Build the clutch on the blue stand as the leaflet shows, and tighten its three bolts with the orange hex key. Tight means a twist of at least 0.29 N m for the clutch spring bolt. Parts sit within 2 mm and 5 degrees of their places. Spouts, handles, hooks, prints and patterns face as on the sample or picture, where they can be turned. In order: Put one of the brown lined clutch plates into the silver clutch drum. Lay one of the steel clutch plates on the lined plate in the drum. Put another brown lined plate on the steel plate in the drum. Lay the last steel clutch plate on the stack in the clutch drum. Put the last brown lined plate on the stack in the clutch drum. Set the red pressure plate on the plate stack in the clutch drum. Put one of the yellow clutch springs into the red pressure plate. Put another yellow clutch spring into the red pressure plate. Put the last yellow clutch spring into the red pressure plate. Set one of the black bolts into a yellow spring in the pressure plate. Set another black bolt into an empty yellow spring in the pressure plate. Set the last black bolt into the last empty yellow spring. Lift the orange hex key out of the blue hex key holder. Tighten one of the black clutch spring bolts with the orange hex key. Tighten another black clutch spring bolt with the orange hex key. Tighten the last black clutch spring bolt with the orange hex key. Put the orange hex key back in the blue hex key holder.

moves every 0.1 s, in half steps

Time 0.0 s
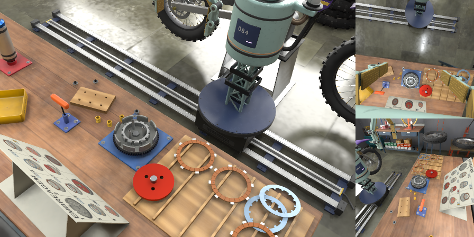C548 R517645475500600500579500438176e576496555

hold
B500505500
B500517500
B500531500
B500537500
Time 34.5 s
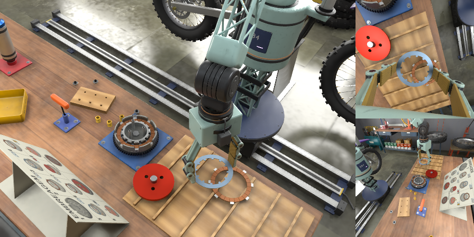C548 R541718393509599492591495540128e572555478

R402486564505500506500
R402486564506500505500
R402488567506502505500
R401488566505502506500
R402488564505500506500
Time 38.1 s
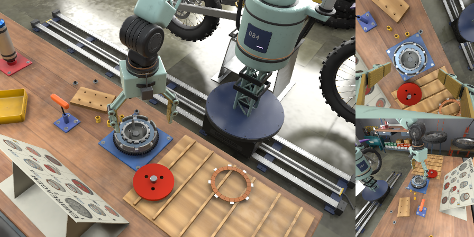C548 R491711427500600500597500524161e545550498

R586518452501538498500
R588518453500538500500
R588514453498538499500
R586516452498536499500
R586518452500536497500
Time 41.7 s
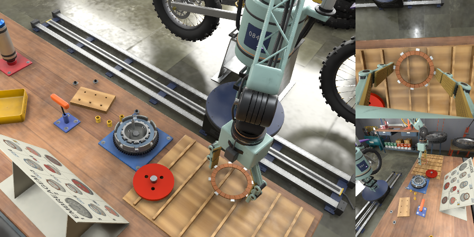C548 R560729389500600500567500425145e586562468

R451438528500496500500
R426450542500496500500
R412468551501494498500
R402482551503494500500
R402484554503494500500
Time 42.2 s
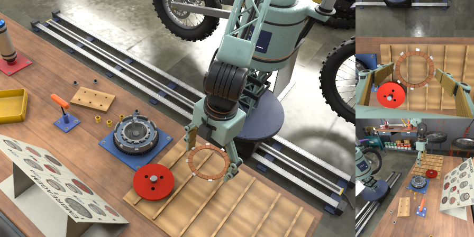C548 R539719400500600500570499429145e575553478

R405482554502494501500
R403482552502494501500
R403482552502494501500
R403482552502494501500
R404484555502494501500
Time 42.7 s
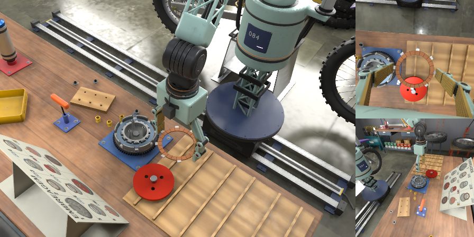C548 R515714414501600500574499433145e561550488

R405482554500494503500
R403482552500494503500
R403484552502494501500
R405496554502494501500
R410510550
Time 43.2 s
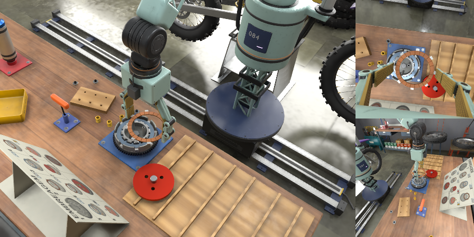C548 R490711428501600499578499437145e547550498

R431520538502496504500
R455522524
R480514510
R495506504500500503500
R500502500
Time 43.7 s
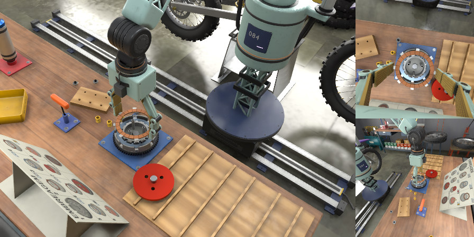C548 R482715433501600500579499439145e540553500

hold
R500500500
R501512498
R501526498
R501536498
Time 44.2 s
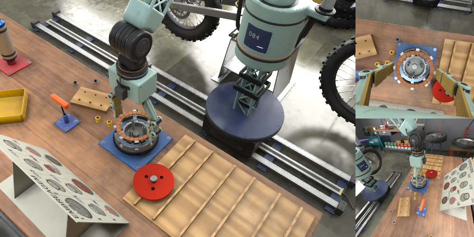C548 R482718432500600500579500439145e540555499

R500534500
R500528500
R498524499
R500522500
R500526500
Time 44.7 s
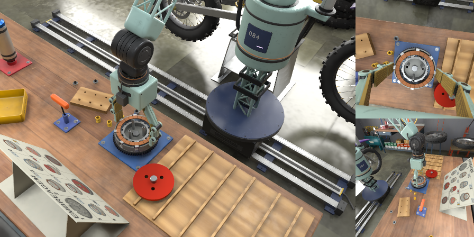C548 R482723432498600501579502438146e539558497

hold
hold
hold
R500510500
R500502500
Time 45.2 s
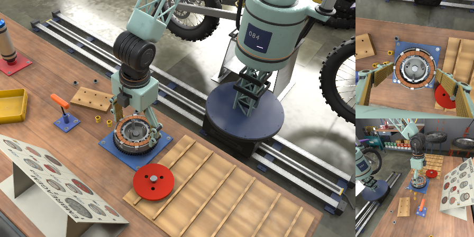C548 R482724432497600502578504438145e539559496

R500500500
hold
hold
hold
R500500500500500500500
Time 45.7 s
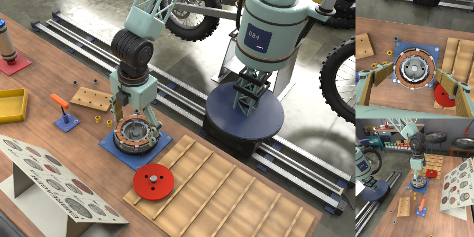C548 R482723432499600501578501438145e539558497

hold
hold
hold
R500500500500500500515
hold
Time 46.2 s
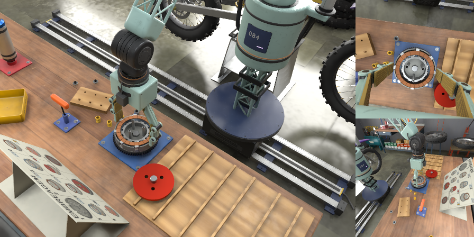C548 R482723432499600501578502438151e539558497

hold
hold
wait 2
R500486500497500498500
R500468500497500498460
R502440494498500499460
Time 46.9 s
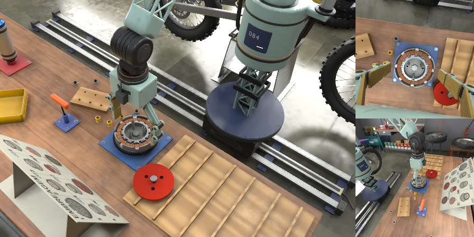C548 R482720432499600500579500438160e539556498

R508426479501504498460
R523444450501514498460
R535478424501524498460
R542506407500528500460
R544512405500530500460
